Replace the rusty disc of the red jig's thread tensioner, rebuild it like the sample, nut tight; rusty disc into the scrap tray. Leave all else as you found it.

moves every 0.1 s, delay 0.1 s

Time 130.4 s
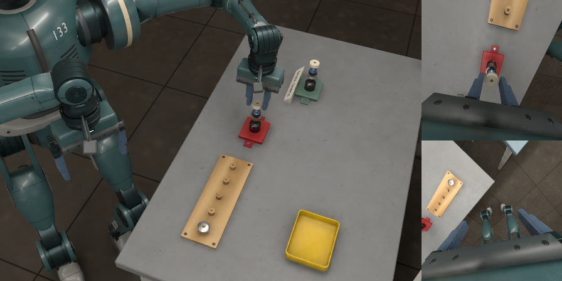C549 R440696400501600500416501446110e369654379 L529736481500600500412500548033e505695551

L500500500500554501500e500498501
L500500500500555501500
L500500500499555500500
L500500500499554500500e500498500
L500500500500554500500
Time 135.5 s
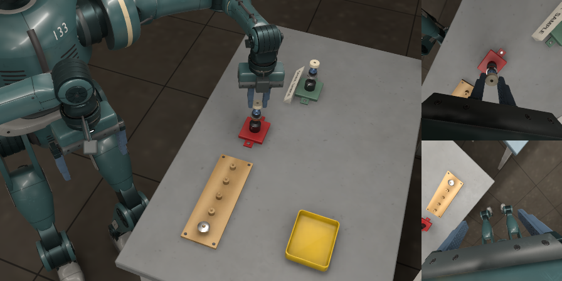C549 R440696400501600500416501446110e369654379 L529736481500600500600500505026e505697550

hold
hold
L500501501500512500500
L500501500500534500500
L499501500500549500500
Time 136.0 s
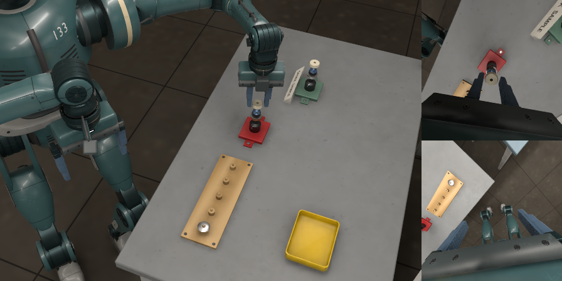C549 R440696400501600500416501446110e369654379 L529735481500600500600500497033e505697550

L499501500500554500500
L500501500500555501500e500496502
L500501500500554501500
L500501500500555500500
L500501500500554500500
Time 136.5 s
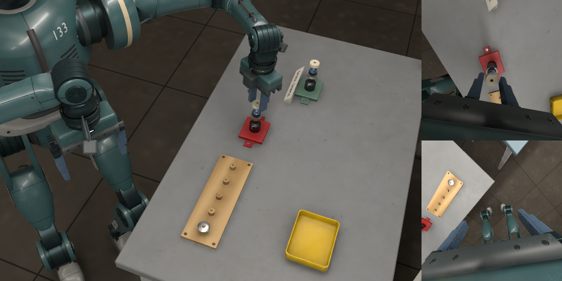C549 R440696400501600500416501446110e369654379 L529735481500600500551500414033e505695550

L500501501500554501500
L500500501500555501500
L500500500500555500500e500495502
L500500500500555500500
L500500500500554501500
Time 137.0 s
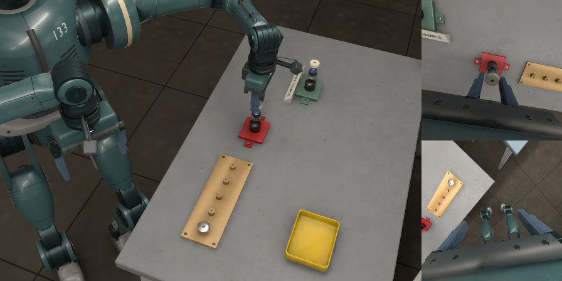C549 R440696400501600500416501446110e369654379 L529736481500600500452500412033e504695551

L500500500500554501500
L500500500500555500500
L500500500500554500500
L500500500500554500500
L500500500500555501500
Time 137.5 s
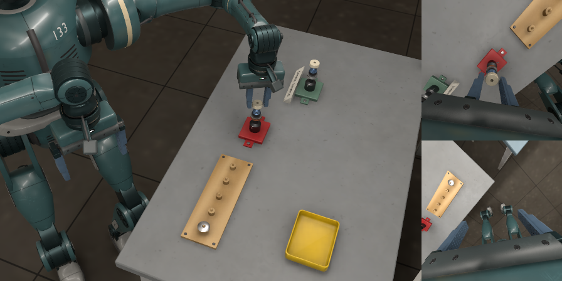C549 R440696400501600500416501446110e369654379 L529735481500600500400500498033e505694551

L500500500500555501500
L500500500499554500500e500497500
L500500500499554500500
L500500500500555500500
L500500500500555500500
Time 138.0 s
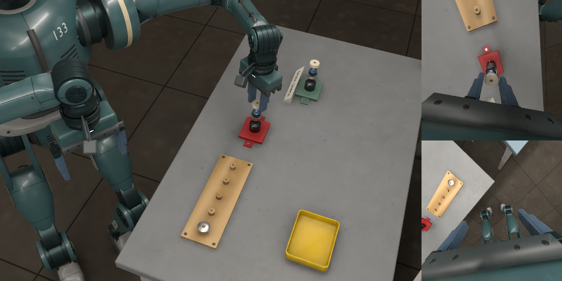C549 R440696400501600500416501446110e369654379 L529736481500600500448500585033e505694551

L500500500500554501500
L500500500500554501500
L500499500500555500500
L500500500500555500500
L500500500500554501500
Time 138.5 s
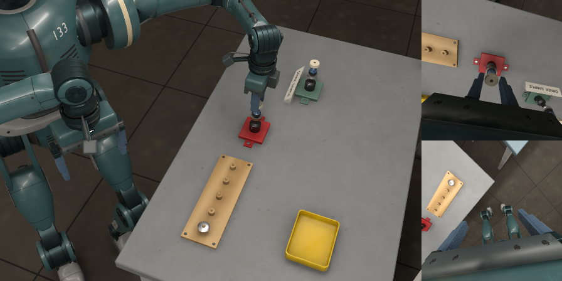C549 R440696400501600500416501446110e369654379 L529735481500600500548500588033e505694551

L501500500499541501500
L500500500499520500500
L500500500
hold
L500500500500499500467
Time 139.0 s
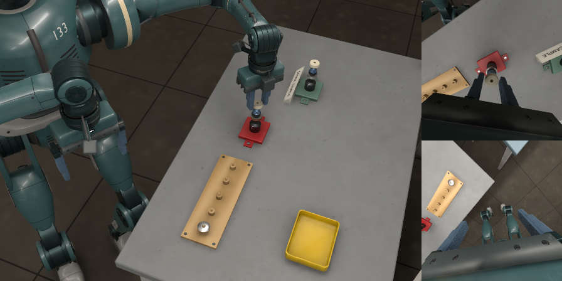C549 R440696400501600500416501446110e369654379 L529735481500600500589500546033e505694551

hold
hold
hold
hold
hold
L500500500500488500500e501495499
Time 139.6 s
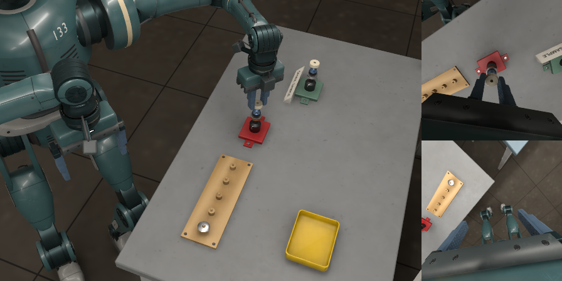C549 R440696400501600500416501446110e369654379 L529735481500600500589500546027e505694551

L500499500501466500500
L500499500501451500500
L500498500500446499500
L501498500500445499500
L501497500501445499500
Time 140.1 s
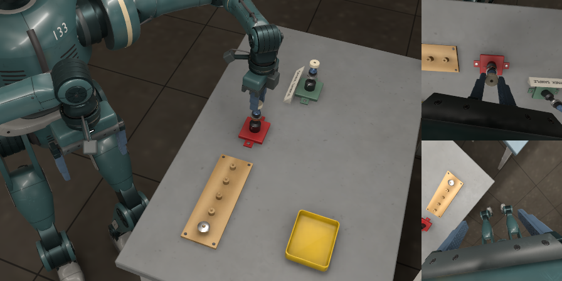C549 R440696400501600500416501446110e369654379 L529735481500600500542501591027e505694551

L501497500501445499500
L501497501501446499500e501497499
L501497501501445499500
L501497501501446499500
L501497501501446499500
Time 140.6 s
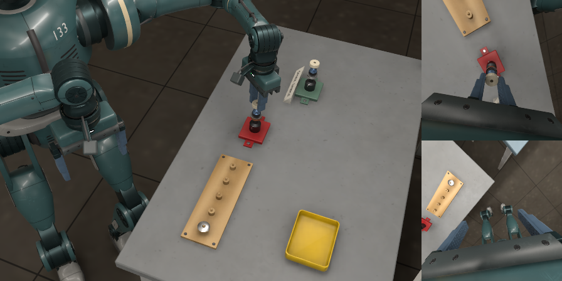C549 R440696400501600500416501446110e369654379 L529735481499600499442500582027e505694551

L500497501501445499500e501496500
L500497501501445499500
L500497501501446500500
L500497501501446500500
L500497501501445499500
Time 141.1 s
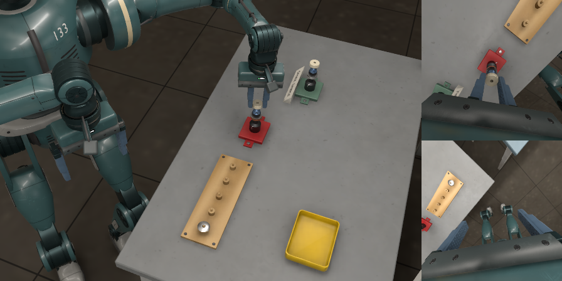C549 R440696400501600500416501446110e369654379 L529735480500600499400500492027e505694551

L500497501501445499500
L500497501501445500500
L500497501500445500500e500498500
L500497501500445499500
L500497501501446499500
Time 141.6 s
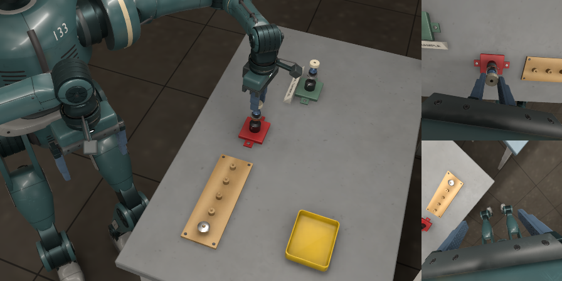C549 R440696400501600500416501446110e369654379 L529735481499600499458499409027e505695551

L500497501501446499500
L500497500501446499500
L500497500501445499500
L500497500500445500500e500498501
L500497500500445500500
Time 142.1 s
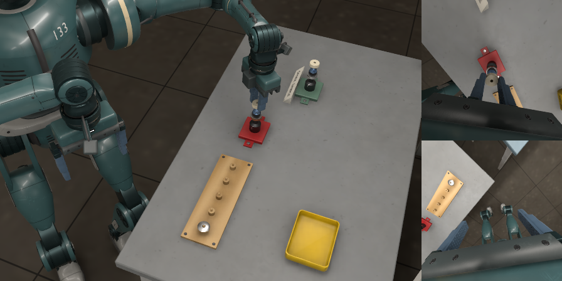C549 R440696400501600500416501446110e369654379 L529735481500600500557500418027e505696550

L500497500501446499500
L500497500501446499500
L500497500500458500500
L500497500500480500500
hold
